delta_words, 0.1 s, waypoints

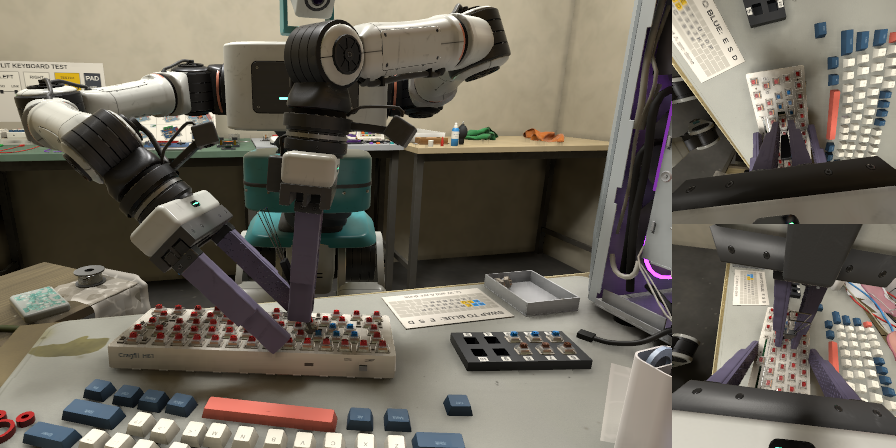R -57 231 440, 71 70 -9, -4 -8 -100, 93. L -35 216 438, -9 99 -8, -4 -9 -100, 16. Base. Camera 270, 0 27 96, 100 -1 0

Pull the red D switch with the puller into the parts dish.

R right 1 down 11 away 2 tipleft 1 open 1 L down 1 near 1 tipleft 1 close 15 B500500500
